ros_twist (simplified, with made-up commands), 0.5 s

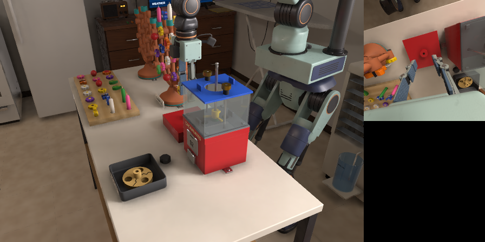R 518 -2 145, 1 1 -100, 15 99 1, 50. Base. Camera 1033 771 578, -46 -73 -51, -84 55 -3

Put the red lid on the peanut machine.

twist: {linear: {x: 0.000, y: -0.001, z: -0.095}, angular: {x: 0.00, y: 0.00, z: 0.00}}
gripper: {position: 0.050}
cmd_vel: {linear: {x: 0.000, y: 0.000}, angular: {z: 0.000}}
